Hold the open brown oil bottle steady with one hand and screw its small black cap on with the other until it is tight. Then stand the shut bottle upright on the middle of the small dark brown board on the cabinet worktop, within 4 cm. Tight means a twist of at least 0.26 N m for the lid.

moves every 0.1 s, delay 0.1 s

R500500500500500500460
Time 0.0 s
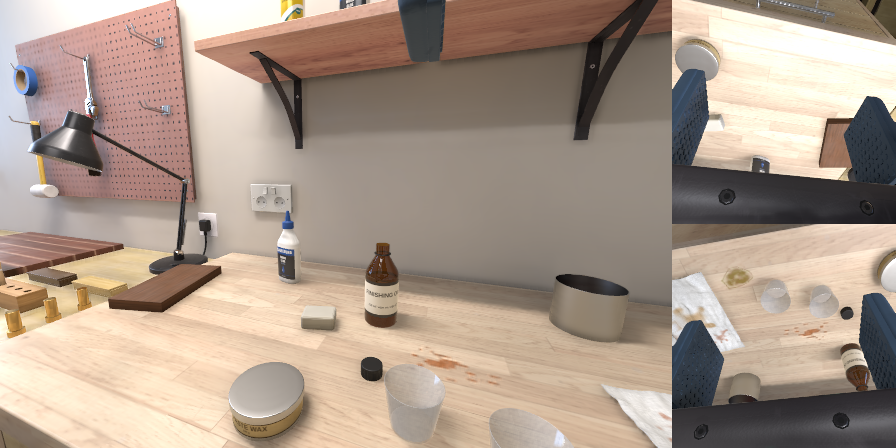C510 R517486266500600501406500535094e596475259 L430490295500600499406500534094e365479249

R500502502 L502501502499499499500
R500504504500499500500 L505503505498496498500e500501509
R499509508500498500500 L511507510495492496500e500505521
R498514514500497500500 L518511516492489493500e501508532
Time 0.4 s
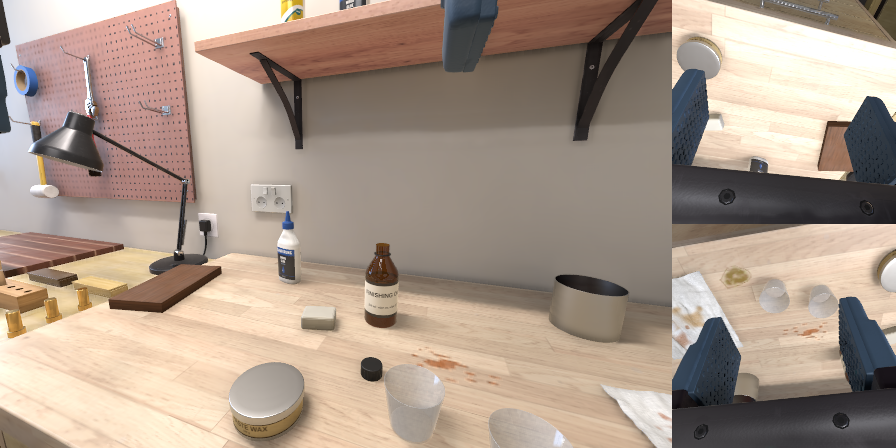C510 R517488268500600501406500533054e596476261 L433492298503600496404504528094e366480254

R498521520500495500500 L525515523489484490500e505504532
R498525524500494500500 L531518528487480488500e508503533
R498529527500494500500 L535519530485477487500e509505534
R497532531500493500500 L537520534485476486500e508511537
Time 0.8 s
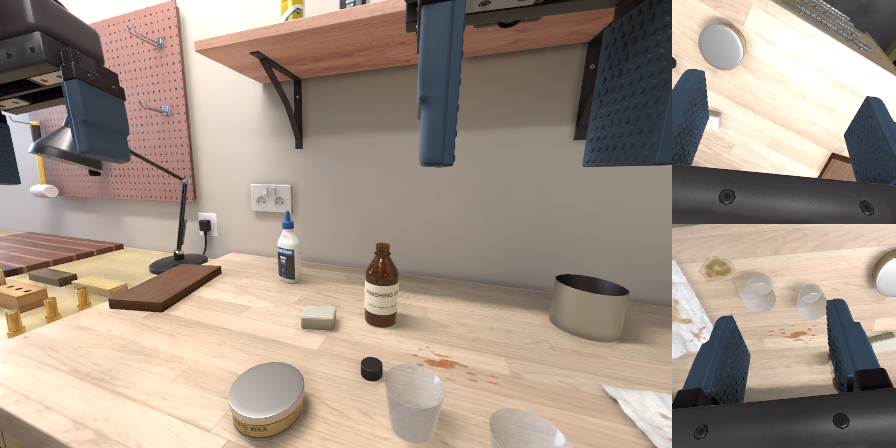C510 R516497276500600501404500527054e596481265 L444498307519596482402520503094e368481264

R496534532500492500500 L538521535484476485500e507513536
R496533532500492501500 L537520534484476485500e510506526
R497532530500493501500 L537518533485476485500e511503521
R498533530500493500500 L537518534485476486500e511504521
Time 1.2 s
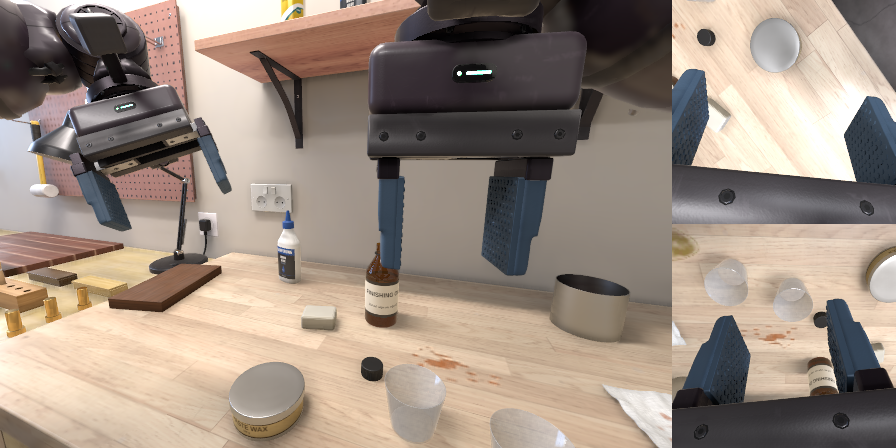C510 R515513292500600500401500514054e595494273 L462507323550582471417536457094e374484280

R497530529500494500500 L533518533486478487500e509508521
R497524523500495500500 L527515527489482489500e505515521
R498520519500495500500 L524511523491484490500e503519521
R498520519501495500500 L523511522491485491500e503519520
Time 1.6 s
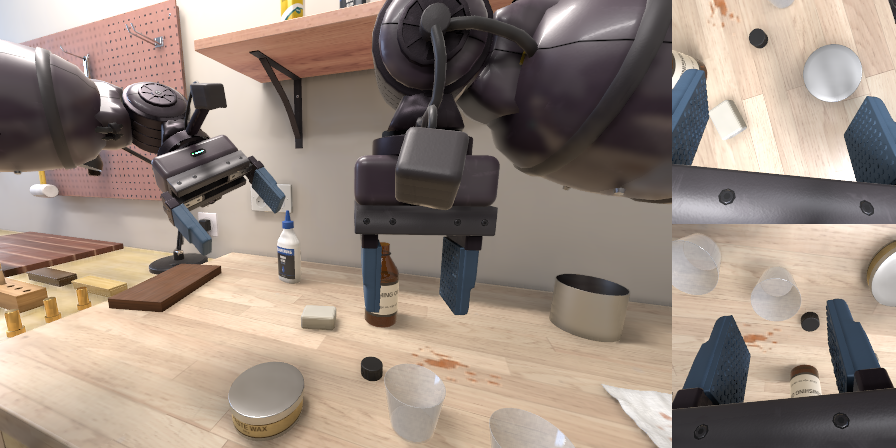C510 R514523302500600500400500506054e594501277 L473514334568569474437537432094e377487287

R498520519500496500500 L522511521491486491500e503518518
R498519517500496500500 L521511521492486491500e504516516
R498519517500496500500 L521510521492486491500e505517516
R498519518500496500500 L521511521491486492500e506516515
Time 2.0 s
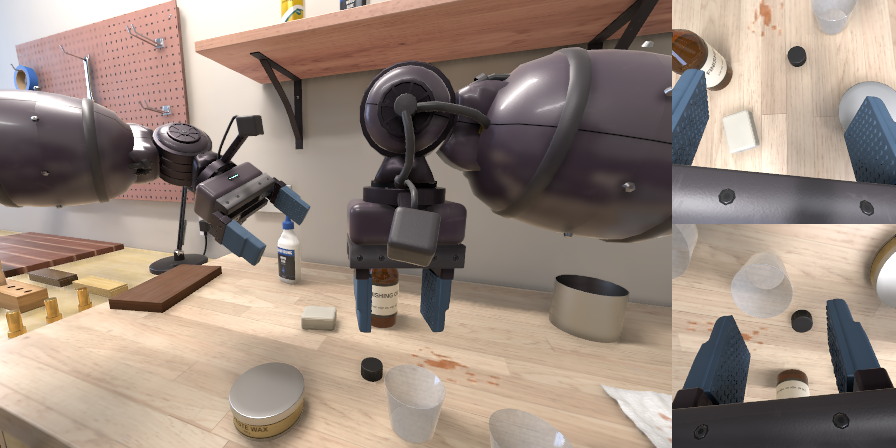C510 R514532310500600500400500500054e592506280 L482519343581556481458533415094e379495295

R498519518500496500500 L520511521491486492500e507515515
R499519518500496501500 L521510521492486491500e506515514
R498518518501496501500 L521510521491486491500e508514514
R498521519500495500500e497509503 L523513524490485491500e511516516
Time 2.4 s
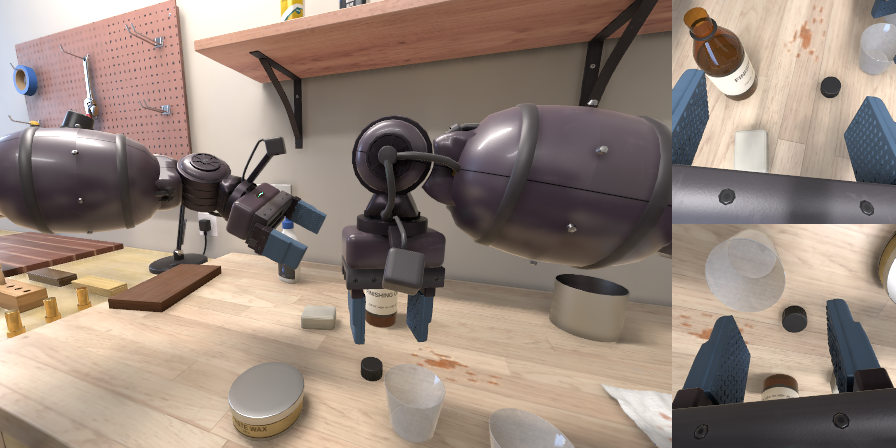C510 R513539318500600500400500493054e590512282 L491523352589544493480524405094e382501301

R498523521500495500500e492512506 L526515528489483490500e513519517
R498519520500495500500 L525514527489482489500e514519516
R498520517500496500500 L523513524490484490500e515517515
R499515515501497500500 L518510521492487492500e513513512
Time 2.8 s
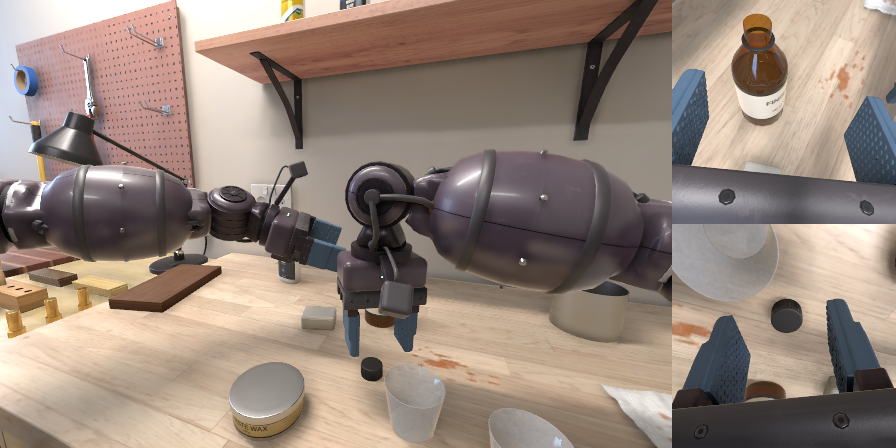C510 R513549327500600499401500486054e587517285 L502529363595531509507508401094e387509308

R499511509500498500500 L513507514494491495500e509509508
R499505505500499500500 L507503507497495497500
R499501502 L503500502
hold
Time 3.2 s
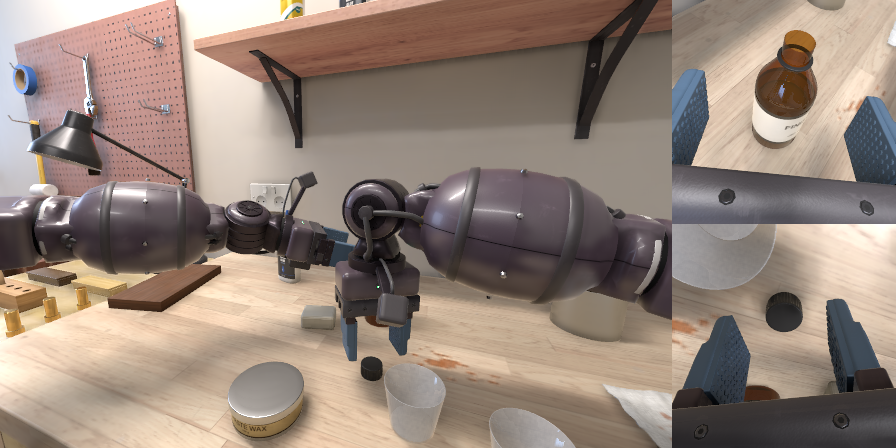C510 R512552330500600500401500483054e585520286 L506531368595526518519500402094e391512311

hold
hold
hold
hold
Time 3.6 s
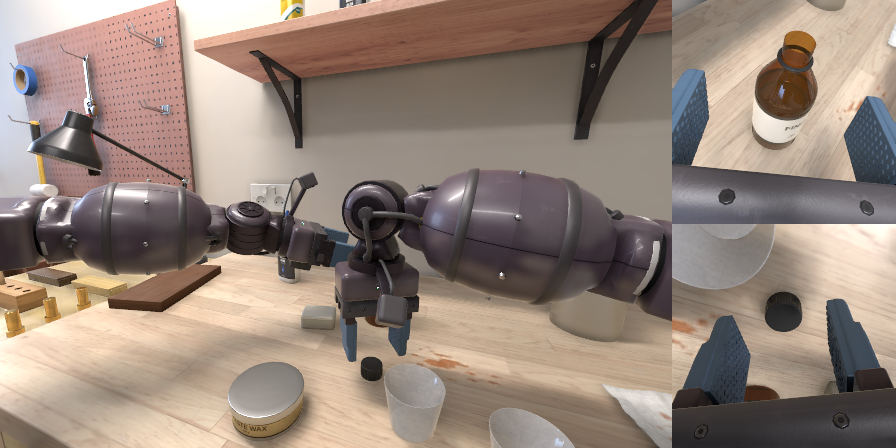C510 R512552330500600500401500483054e585520286 L506532369595526518519500402094e391512312

R500499499
L500500500
hold
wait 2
R500503502 L503505500
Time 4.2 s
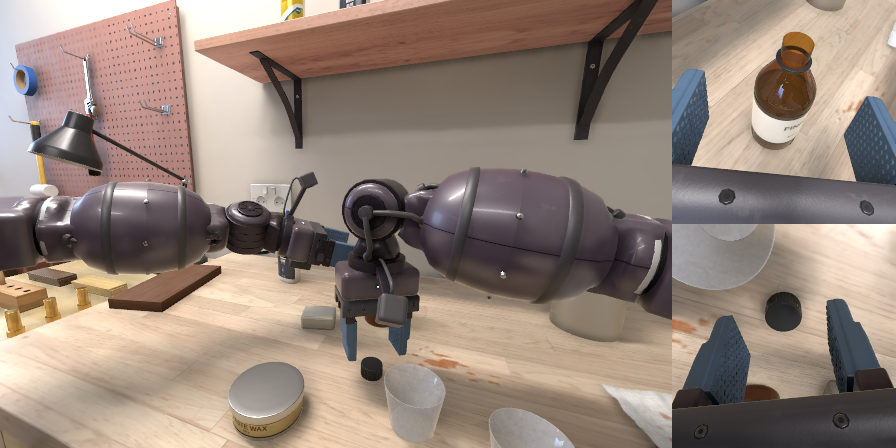C510 R512552330500600500401500483054e585520286 L506531368595526518519500402094e391512312

R500506504 L508512500e505510505
R500510506500499500500 L515523500e509519509
R500513507 L520530501e514521511
R500515506 L522531501e516520511
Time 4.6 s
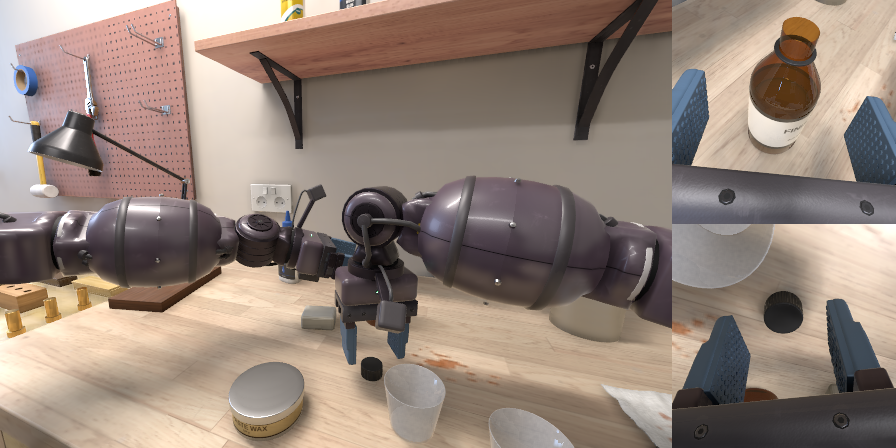C510 R512555332500600500402500482054e585521286 L511539368595526518519500402094e394516314

R500514504 L522526501500499499500e517520510
R500512502 L520520502e517517509
R500509501 L517514503
R500506500 L512509502
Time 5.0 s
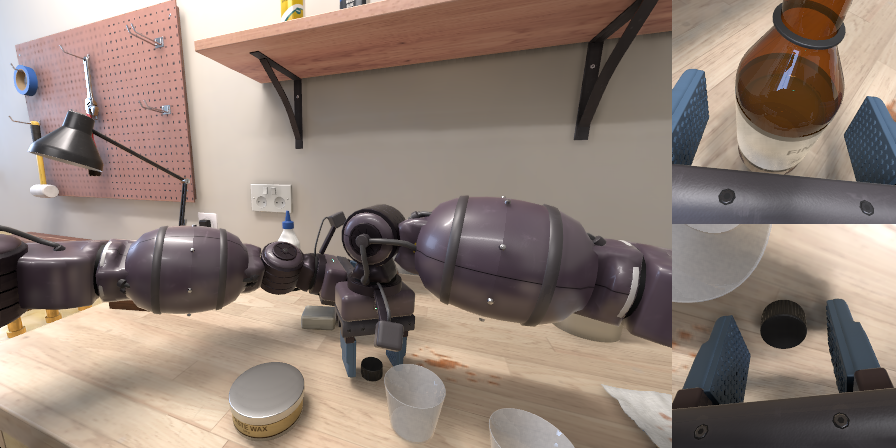C510 R512561334500600500402500482054e584524287 L520549369595525519519500402094e401525318

R500504499 L508505501
L504502501
R500501500
hold
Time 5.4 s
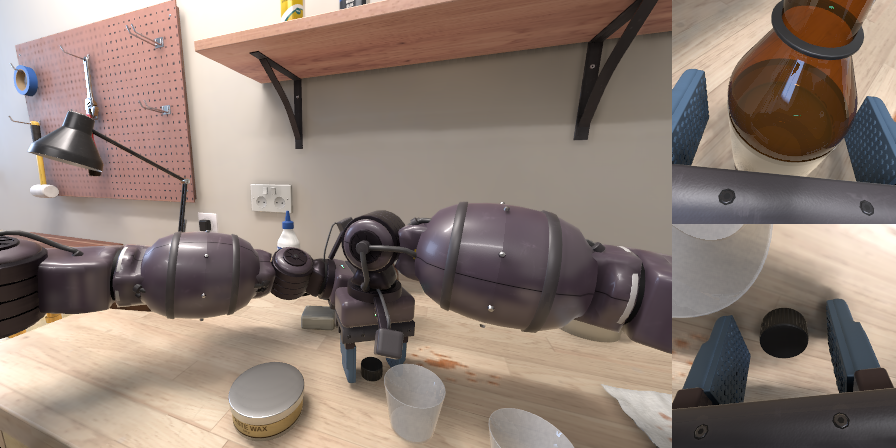C510 R512563334500600500402500482054e584525287 L523551370595525519520500402094e405527319

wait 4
R500501500
L500500501
hold
hold
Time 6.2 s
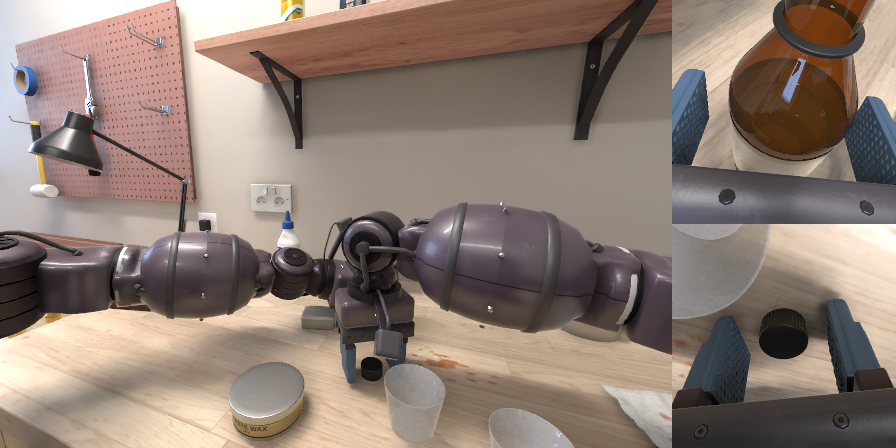C510 R512563334500600500402500482054e584525287 L523551370595525519520500402094e405527319

hold
R500500500500500500471 L500500499500500500460
hold
hold
hold
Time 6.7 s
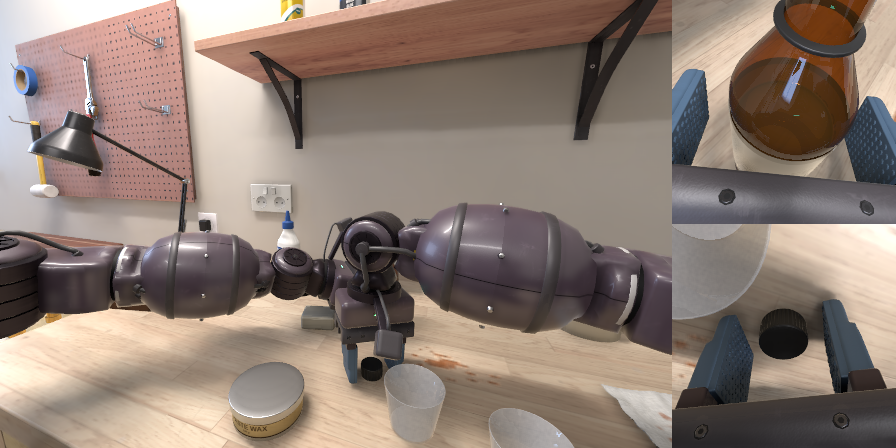C510 R512563334500600500402500482042e584525287 L523551370595525519519500402093e405527319

hold
hold
hold
R500500500500500500494
R500497500 L500499500500500500493
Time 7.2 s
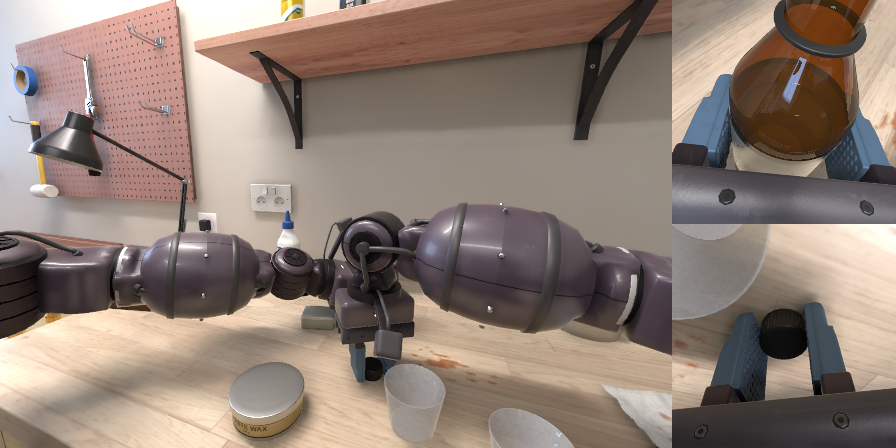C510 R512563334500600500402500482029e584525287 L523551370595525519519500402058e405527319

R500492500 L500497500500500500504
R501483501 L500493499
R501472503 L500490495
R501462505500501500500 L500490490
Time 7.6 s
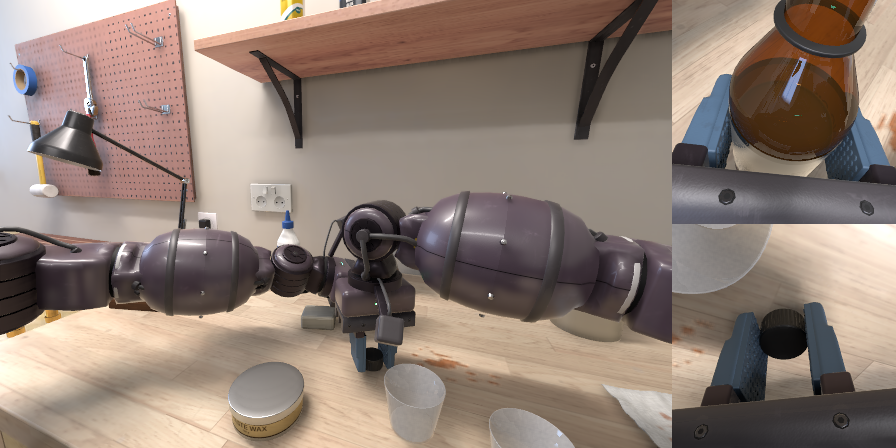C510 R512558334500600500402500482028e584523287 L523549369595525519519500402058e404526319

R502456507500502500500 L500492486
R503451510500503500500 L500495483
R504449512500503500500e487470498 L500497482500501501500e494495497
R504451513500503499500e486462495 L500498485e495497497
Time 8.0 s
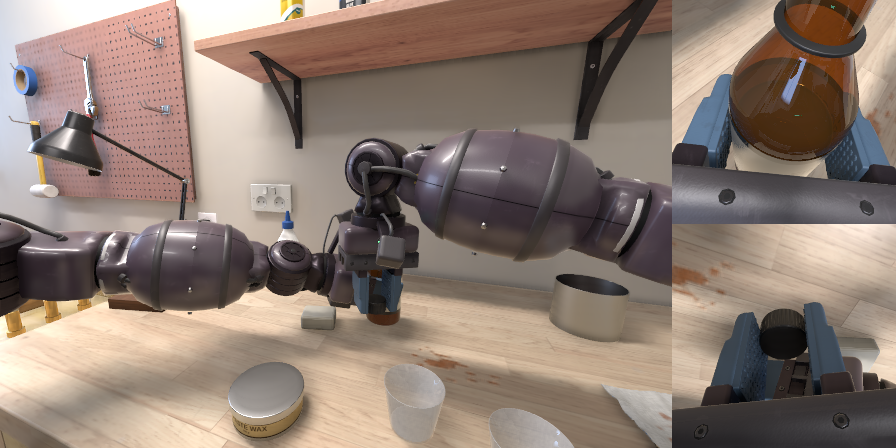C510 R513538338500600500401500486028e581514287 L523547363595526519519500402058e402521318

R505453515500503499500e483464495 L500499490e497497498
R506461519500502500500e480476498 L500500494e499497499
R508473525500502500500
R509485530500502500500
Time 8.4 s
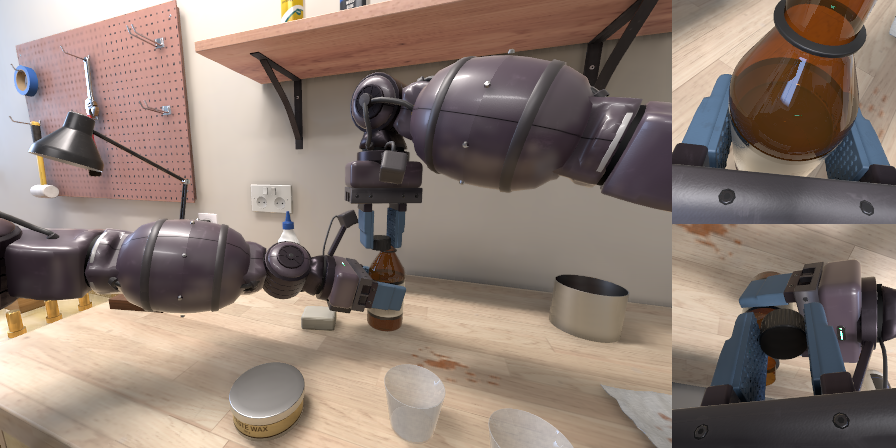C510 R516519345500600500401500489028e573501285 L523547359595526518519500402058e401520318

R510495532
R509501527
R506502519501501499500
R503502511
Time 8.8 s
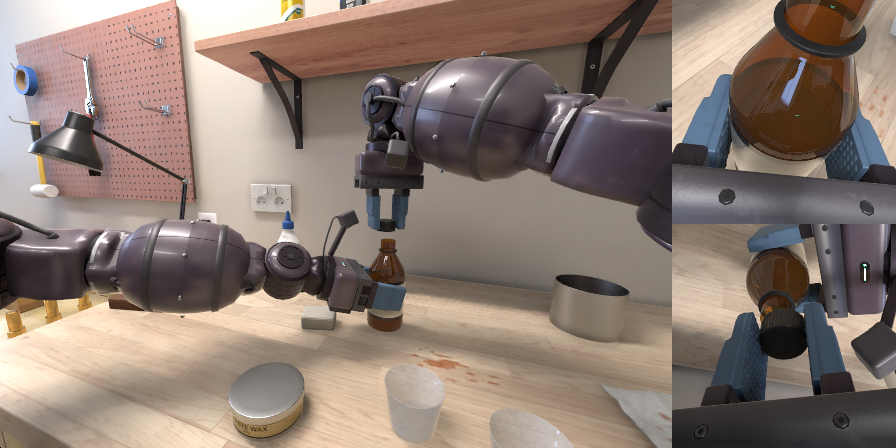C510 R520516357500600500400500491028e563499287 L523547359595526518519500402058e401520317

R501501504500500500500
hold
hold
L500499500
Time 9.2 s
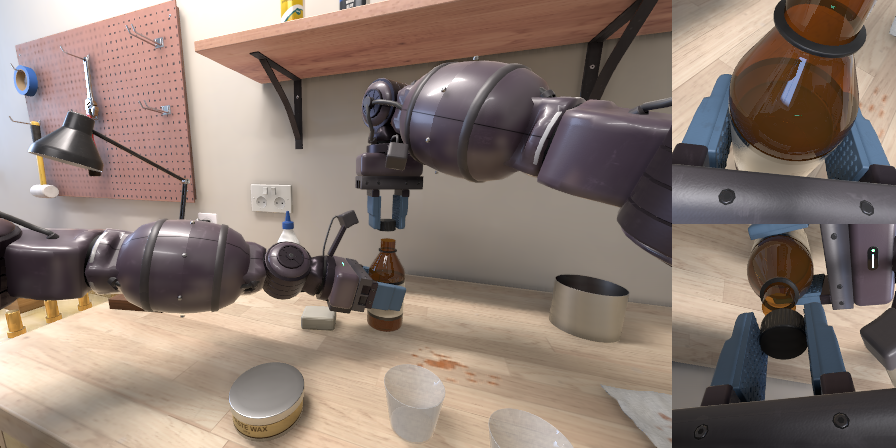C510 R521516359500600500400500491028e560499287 L523547359595526518519500402058e401520317

R501501499
R503503498
R503506498
R501507499
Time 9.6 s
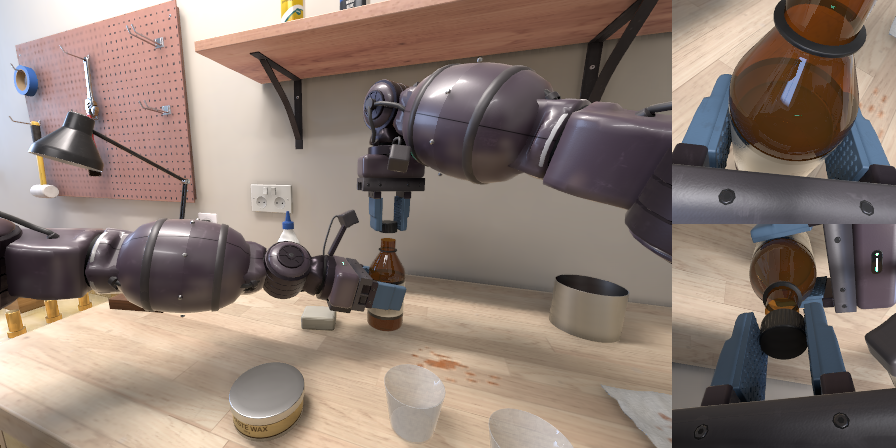C510 R522517358500600500400500491028e561500287 L523546359595526518519500402058e401520317

R499507499
R500506499
R500506500
R500507500
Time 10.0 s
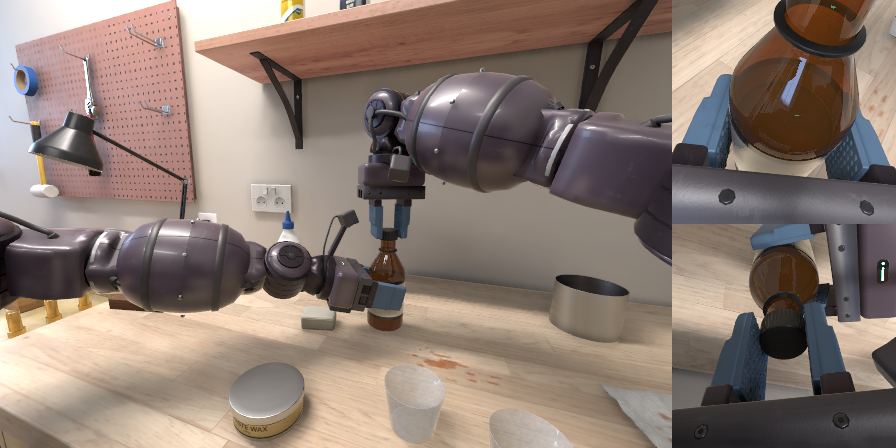C510 R522520358500600500400500491028e563502288 L523546359595526518519500402058e401520317

R500507500
R501506500
R500504500
hold
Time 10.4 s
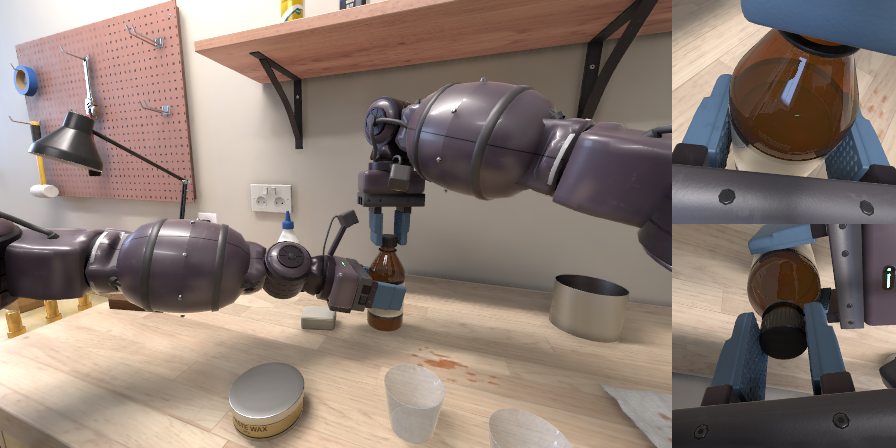C510 R522523358499600500400499491028e565503288 L523547359595526518519499402058e401520318

hold
R500501500500503499505
R500502500500514499500
R500502500500526499500
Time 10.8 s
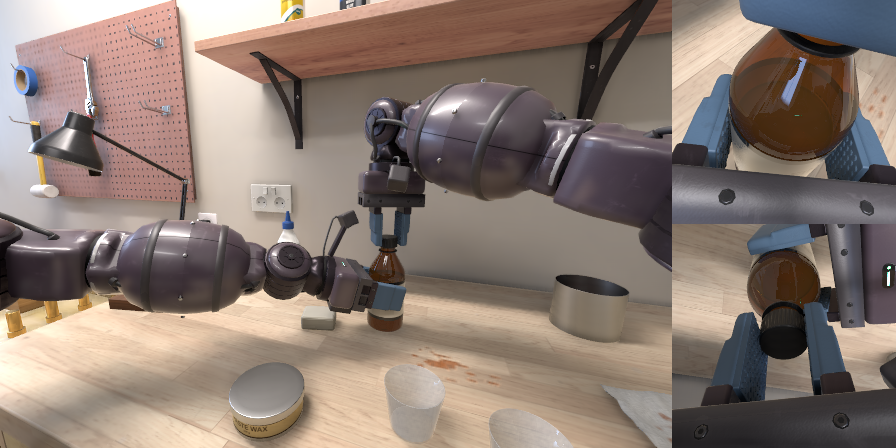C510 R522523358499600500400499500028e565503288 L523547359595526518519499402058e401521318

R500502500500534499500
R500502500499537499500
R500502500499537499500
R500502500499537498500
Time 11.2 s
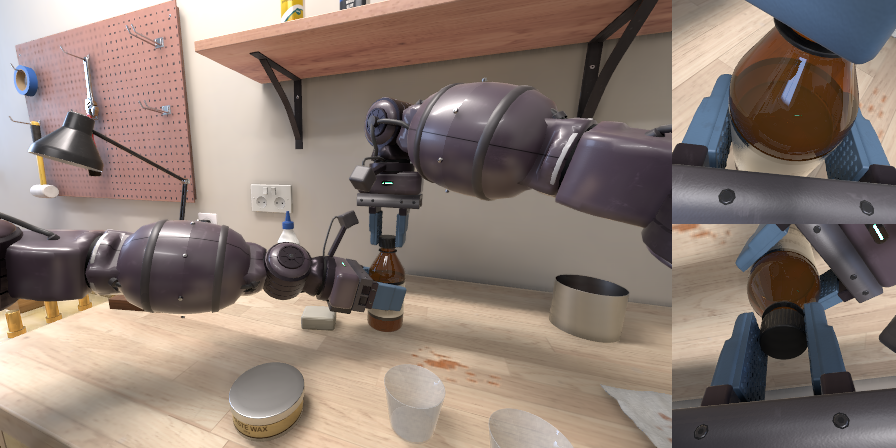C510 R522523358499600500410499544028e565503288 L523547359595526518519499402058e401521318

R500502500499538498500
R500502499499538498500
R500502499499537499500
R500503499499537499500
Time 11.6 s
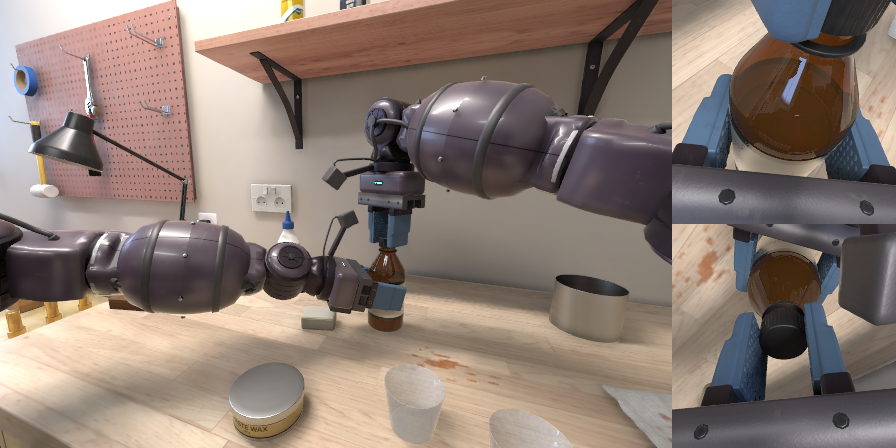C510 R522523358499600501453499588028e565502287 L523547359595526518519499402058e401521318

R500502500499538498500
R500502500499538498500
R500503499499538499500
R500503499499537499500
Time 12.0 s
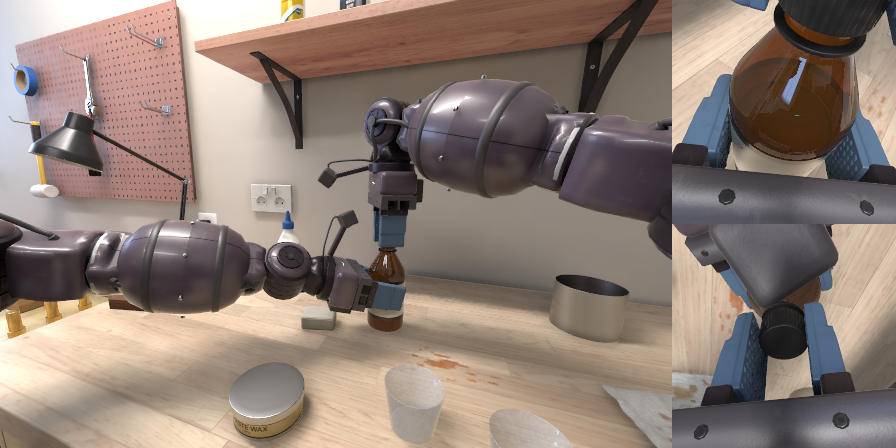C510 R522523358499600501501499600028e565501287 L523547359595526518519499402058e401521317

R500502499498537498500
R499502500498538498500
R500502499499538499500
R500502499499537499500
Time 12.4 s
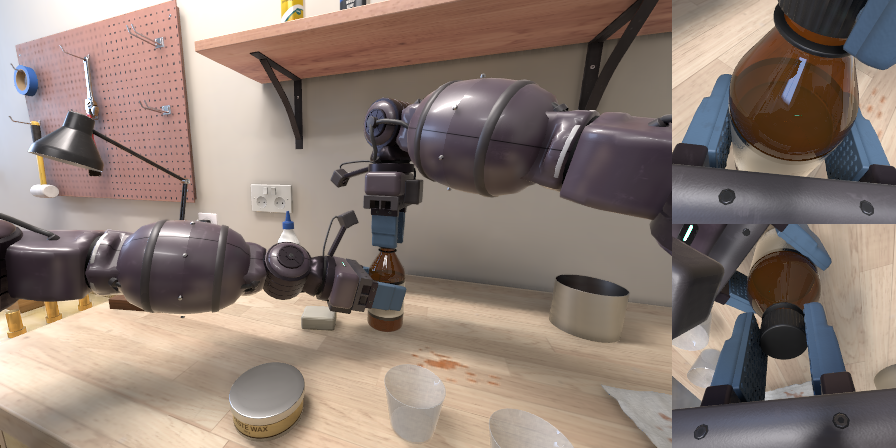C510 R522523358500600501554499584028e565501287 L523547359595526518519498402058e401521318

R500502499498537499500
R499502499498538499500
R500503499498538499500
R500502499498537499500
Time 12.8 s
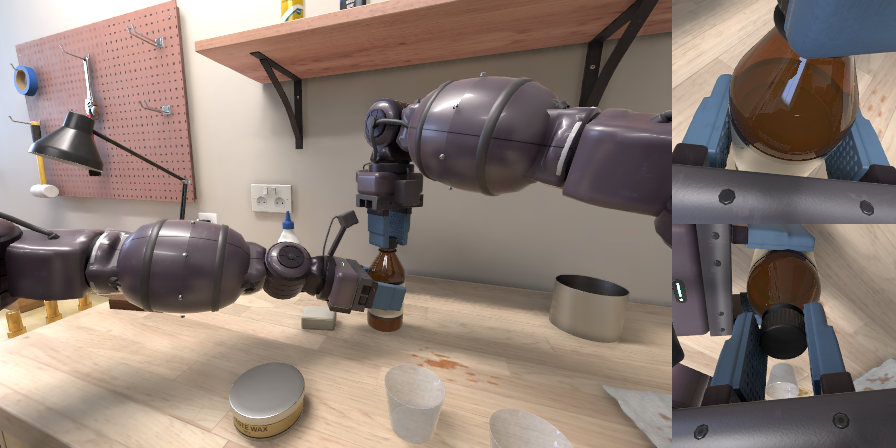C510 R522523358500600501590500543028e566500287 L523547359595526518519499402058e401520317

R499502499499537499500
R499502499499537499500
R500503499498538500500
R500503500498538500500
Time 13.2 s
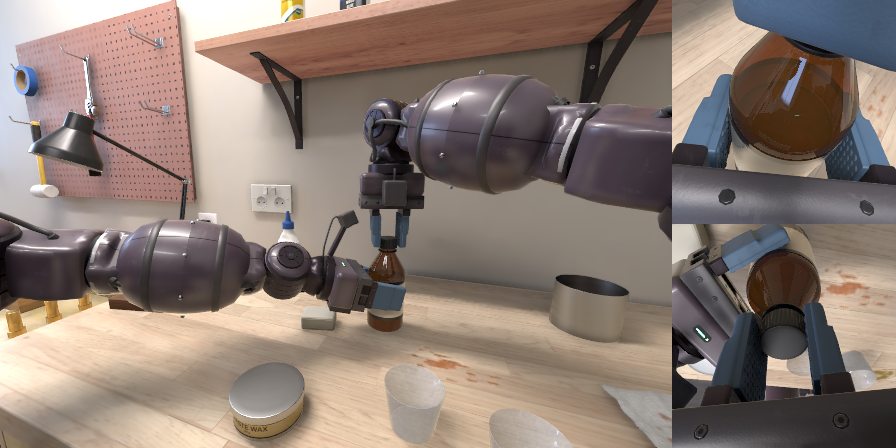C510 R522523358500600501599500489028e565499286 L523547359595526518519499402058e401520317

R499502500498537499500
R499501499499537499500
R499502499499538500500
R500502499499538500500
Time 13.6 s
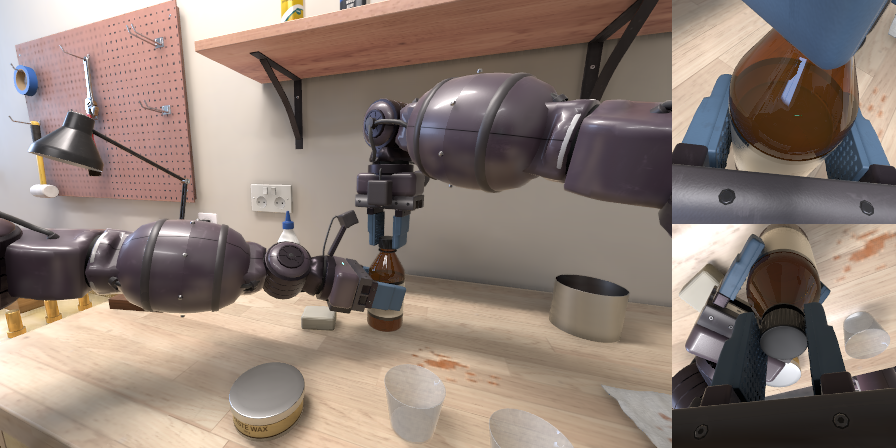C510 R522523358500600501579500438028e565498286 L523547359595526518519499402058e401520317

R500502499499537500500
R499502499499538500500
R499502500499538500500
R499502500499532500500
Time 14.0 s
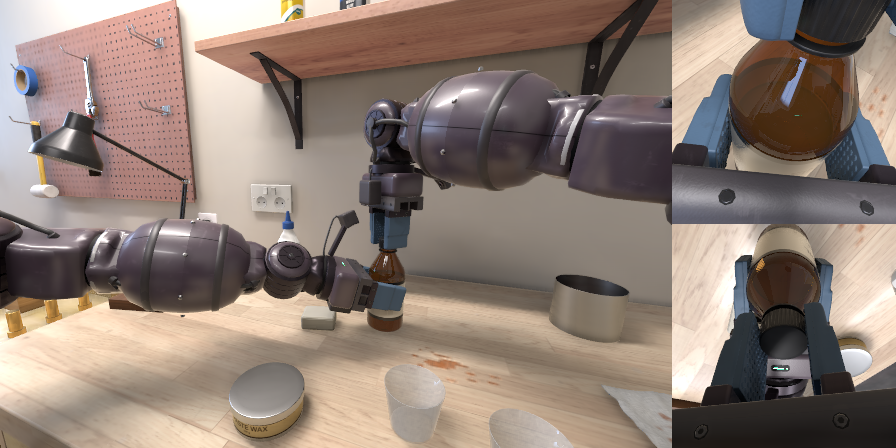C510 R522524358500600501533501406028e565497286 L523547359595527518519500402058e401520317

R499503500499526500500
R500503500499519500500
R499502500499513500500
hold
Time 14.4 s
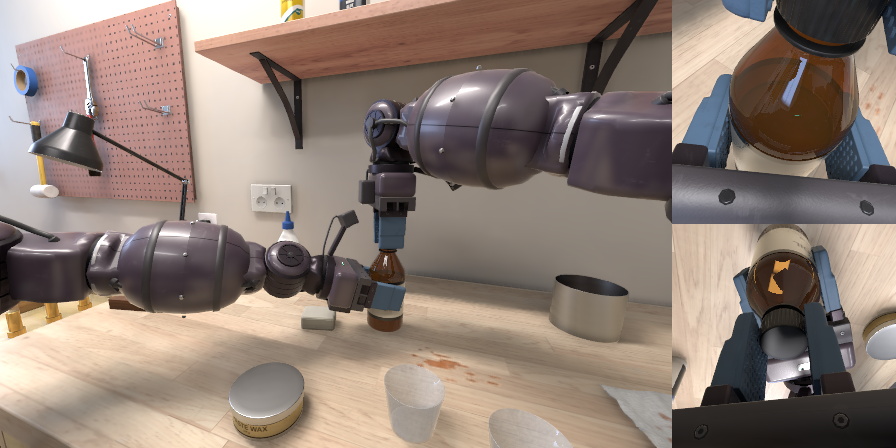C510 R522523358500600500502500400029e564496286 L523547359595526514515499401058e401522318

R500503500500507500500
hold
hold
R499503501500505500526
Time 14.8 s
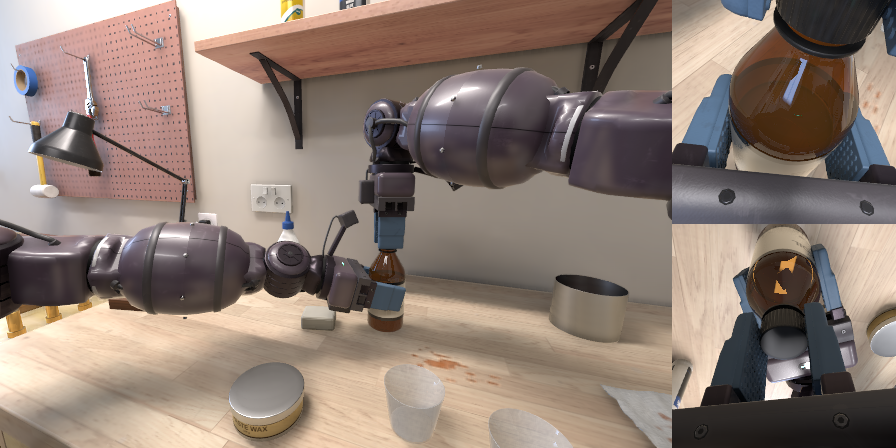C510 R522523358500600500500500400029e565496286 L523547359596526514515499401058e401523318

hold
R500503501
hold
hold
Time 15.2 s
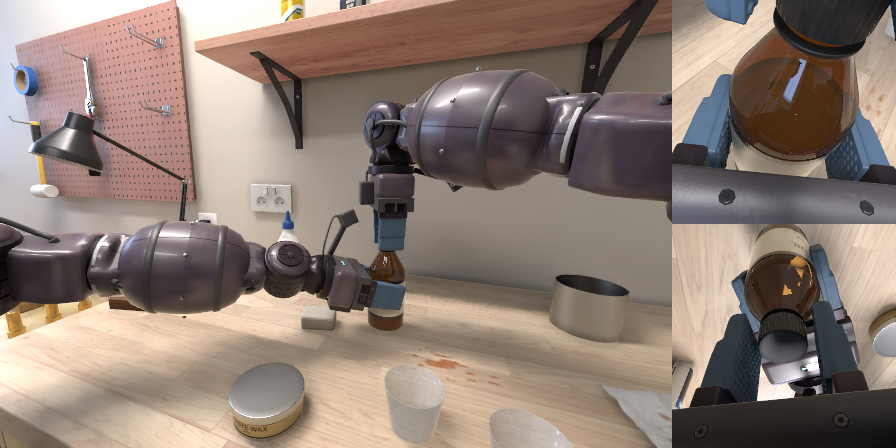C510 R522524358500600500498500400045e565496285 L523546359595526517518500402058e401522318

hold
R500499500
R500496500
R500492499
